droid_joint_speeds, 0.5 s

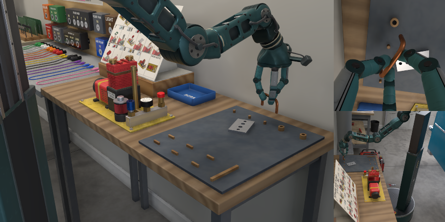R joints -42 41 63 -14 -67 -158, 523 369 95, -1 0 -100, -93 -37 1, 15, tips 0 -6 152, 18 10 157, -18 10 157. Torso joints 728. Base. Camera 253 -648 468, -3 93 -38, 100 2 -3

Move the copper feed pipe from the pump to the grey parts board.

[0.00, 0.01, 0.00, 0.00, -0.01, 0.00, 1.00, 0.000, 0.000, 0.000, 0.000, 0.000, 0.000, 0.000, 0.000, 0.000, -0.019, 0.000, 0.000, 0.000]
